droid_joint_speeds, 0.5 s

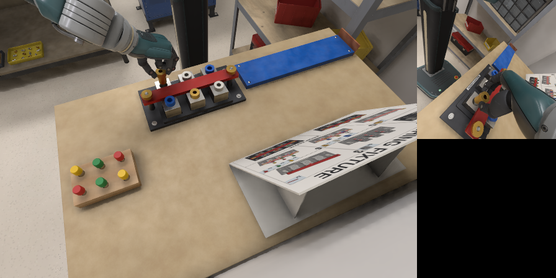R joints 64 88 -73 127 118 -68 -71, 313 -223 956, 0 0 -100, -21 98 0, 21, tips 16 30 124, 23 66 125, 6 66 125, -10 43 56, -22 42 51. Torso joints 699. Base. Camera 757 -259 1386, -43 17 -89, 37 93 0

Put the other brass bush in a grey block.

[-0.04, 0.02, -0.03, -0.03, 0.02, 0.06, -0.10, 0.94, 0.000, 0.000, 0.000, 0.000, 0.000, 0.000, 0.000, 0.000, 0.000, 0.000, 0.000, 0.000, 0.000, 0.000, 0.000, 0.000, 0.000, 0.000, 0.000]
